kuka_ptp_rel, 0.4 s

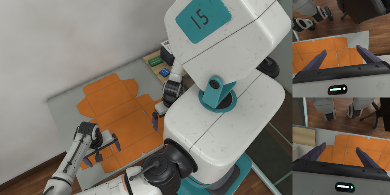R joints 102 12 -127 126 -103 54 -51, 276 -50 846, 1 3 -100, 25 97 4, 128. L joints 72 66 -94 120 75 -75 42, 359 274 845, -1 -4 -100, 25 97 -4, 128. Torso joints 404. Base. Camera -67 376 1847, 43 -37 -82, -70 -71 -4

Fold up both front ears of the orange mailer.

R: PTP_REL {A1 -14.21, A2 -0.06, A3 -3.40, A4 -8.35, A5 -12.90, A6 -0.05, A7 0.59}
R: GRIP(86.0)
L: PTP_REL {A1 -8.55, A2 -4.81, A3 -3.71, A4 -7.86, A5 -8.46, A6 9.18, A7 0.71}
L: GRIP(85.6)
SET_torso({t1 2.4})
